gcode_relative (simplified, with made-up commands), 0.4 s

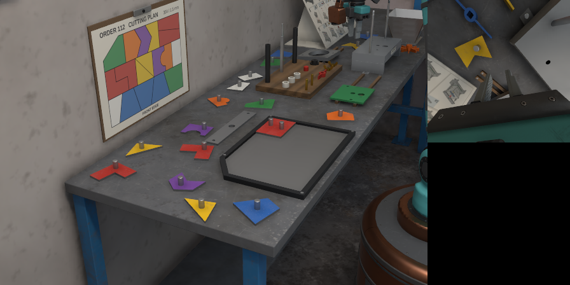R 442 -645 855, 0 1 -100, -76 65 1, 30. Base. Camera 187 1612 1465, 33 -84 -44, -94 -35 -4

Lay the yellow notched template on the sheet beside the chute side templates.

G91 G1 X-7.9 Y-49.9 Z-9.8 A-0.1 B0.0 C0.5 S29.8
